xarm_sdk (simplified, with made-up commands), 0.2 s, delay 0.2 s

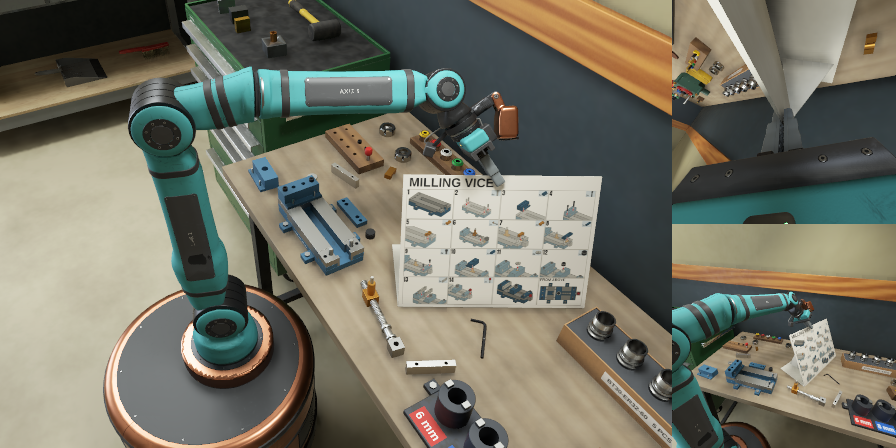R 621 -319 1080, 32 -64 -70, 44 76 -48, 3. Camera -142 -941 1842, 36 62 -70, 87 -50 1
arm.set_servo_cartesian([620.8, -319.1, 1080.1, -145.6, 31.4, 169.2])
arm.set_gripper_position(21)

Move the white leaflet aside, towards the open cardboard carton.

arm.set_servo_cartesian([619.3, -316.6, 1083.9, -146.4, 31.0, 168.8])
arm.set_gripper_position(239)
